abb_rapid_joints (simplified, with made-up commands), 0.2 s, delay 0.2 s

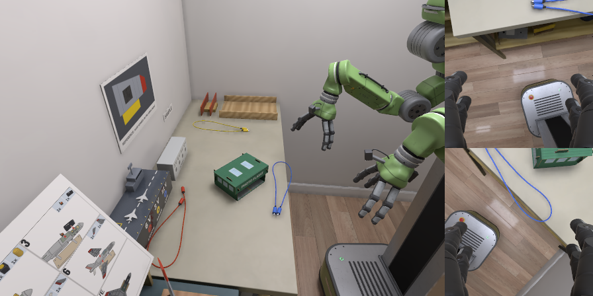R joints 0 -51 85 87 54 -134 103, 413 -177 188, 26 8 -96, 61 -78 10, 126, tips 18 -74 147, 18 74 147, -18 74 147, -18 -74 147. L joints -10 -50 55 124 55 -141 137, 343 151 189, 35 -6 -94, -29 -96 -5, 126, tips 18 74 147, 18 -74 147, -18 -74 147, -18 74 147. Torso joints 743. Base. Camera 722 686 732, 3 -82 -57, -100 -2 -3
T_ROB_R: MoveAbsJ [-0.5,-51.5,85.1,87.3,54.5,-134.5,103.4], v10, fine, tool0;
T_ROB_R: g_MoveTo 126.1;
T_ROB_R: Set_thumb [18.4,-73.8,146.7];
T_ROB_R: Set_index [18.4,73.6,146.7];
T_ROB_R: Set_middle [-18.4,73.6,146.7];
T_ROB_R: Set_ring [-18.4,-73.6,146.7];
T_ROB_L: MoveAbsJ [-9.7,-49.5,54.9,124.4,54.6,-140.9,136.8], v10, fine, tool0;
T_ROB_L: g_MoveTo 126.1;
T_ROB_L: Set_thumb [18.4,74.0,146.6];
T_ROB_L: Set_index [18.4,-74.1,146.5];
T_ROB_L: Set_middle [-18.4,-74.1,146.5];
T_ROB_L: Set_ring [-18.4,74.1,146.5];
Set_torso [742.7];
Set_base [0.0,0.0,0.0];

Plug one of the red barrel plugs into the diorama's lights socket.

T_ROB_R: MoveAbsJ [-0.5,-51.0,85.1,86.6,54.5,-134.5,103.4], v300, fine, tool0;
T_ROB_L: MoveAbsJ [-9.6,-49.2,55.1,123.8,54.8,-141.0,136.8], v300, fine, tool0;
Set_base [58.3,13.9,1.7];
